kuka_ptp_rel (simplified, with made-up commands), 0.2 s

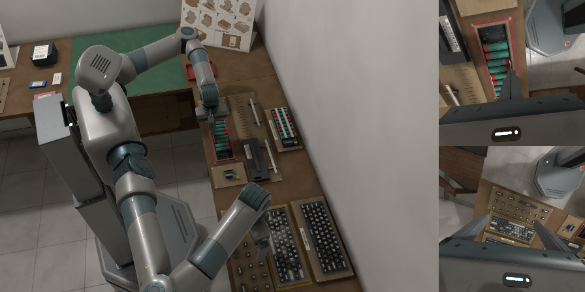R joints 44 100 -28 124 -74 100 -151, 356 -531 1050, 0 0 -100, 0 100 0, 128. L joints 83 27 -94 125 -100 90 -3, 451 76 852, 1 5 -100, -98 20 0, 0. Torso joints 667. Base. Camera 120 -959 2191, 20 57 -80, 93 -37 -4

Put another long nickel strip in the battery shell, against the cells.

L: PTP_REL {A1 -0.53, A2 -0.02, A3 -0.36, A4 -0.23, A5 -0.73, A6 -0.24, A7 -0.12}
